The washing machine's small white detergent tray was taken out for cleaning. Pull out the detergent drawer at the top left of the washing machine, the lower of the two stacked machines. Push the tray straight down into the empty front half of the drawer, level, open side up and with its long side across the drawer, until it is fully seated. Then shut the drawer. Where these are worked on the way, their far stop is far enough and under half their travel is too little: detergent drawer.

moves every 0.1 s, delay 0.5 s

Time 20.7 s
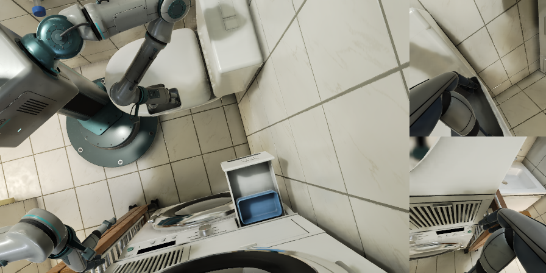C586 R437682197540590516467531411093t515490622i521603619m504605623r487605619l472601598e341624196 L462777293504600491404501471093t514506623i523397619m507398624r491469579l482468570e475685353

L537462475500499500500t501514495m499484495
L545463482499498500500t503515495e499490505
L549465488t501515495m499484494e497493510
L552465491498499500500t504516495m500484494
L553466493497499499500t503515494
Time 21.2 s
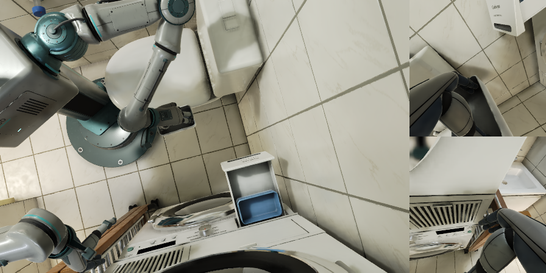C586 R437682197540590516467531411093t515490622i521603619m504605623r487605619l472601598e341624196 L475756275505600495405503468093t516508622i523397619m506397623r491469579l482468570e479678345

L553466493496499499500m500483494
L552467493497499500500t503516494
L551467492497499500500t500515494m499483494
L548469489497499499500t499515494m499483494
L541476483498500499500t500515494m499482494
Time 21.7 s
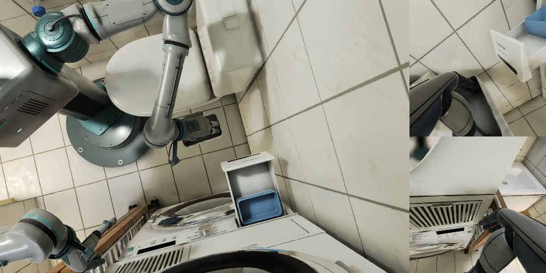C586 R437681197540590516467531411093t515490622i521603619m504605623r487605619l472601598e341625196 L501736267504600493406502466093t516508623i523397619m506397623r491469579l482468570e478673348

L530484475499501499500t502515494
L518493466499503499500t500515494e508500468
L510500459499504499500t502516494
L506504456500504500500t499516494
L504504455500504499500t501516495
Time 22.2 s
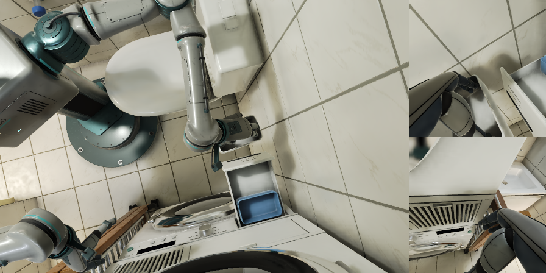C586 R437682197540590516467531411093t515490622i521603619m504605623r487605619l472601598e341625196 L530718260504599488406499465093t515507622i523397619m506395623r491469579l482468570e480669342

L503505458500504499500t503516495
L503505464499504499500t503516494m499485494
L502503474499503500500t503516494
L501502483500502500500t504516494m500485495
L500501492t503516494
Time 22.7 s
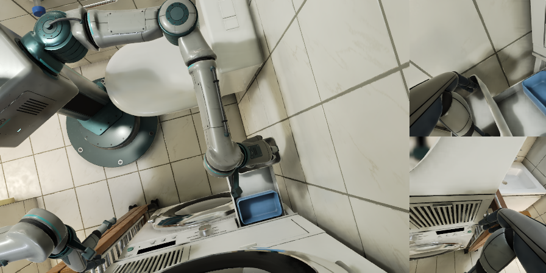C586 R437682197540590516467530411093t515490622i521603619m504605623r487605619l472601598e341624196 L537717242503599487405499470093t514507622i523397619m506394623r491469579l482468570e483668322

hold
hold
hold
L500502500t501516494m499486495
L500505499501500500500
